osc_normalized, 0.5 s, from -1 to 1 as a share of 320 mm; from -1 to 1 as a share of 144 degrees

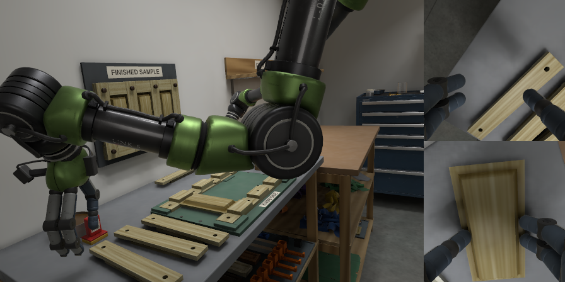R 656 -428 11, -1 -1 -100, -39 -92 1, 54, tips 0 -35 145, 12 36 147, -12 36 147. L 453 439 92, 0 0 -100, 54 -84 0, 64, tips 0 41 146, 12 -40 146, -12 -40 147. Base. Camera 3 678 320, 56 -81 -19, -83 -55 -9

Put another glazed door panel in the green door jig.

[-0.040, 0.057, 0.080, 0.000, -0.001, 0.010, 0.38, 0.000, 0.000, 0.000, 0.000, 0.000, 0.000, 0.000, 0.000, 0.000, 0.000, 0.000, 0.000, 0.000, 0.000, 0.000, -0.02, 0.000, 0.000, 0.000, 0.000, 0.000, 0.000, 0.000, 0.000, 0.000, 0.000, 0.000, 0.000]
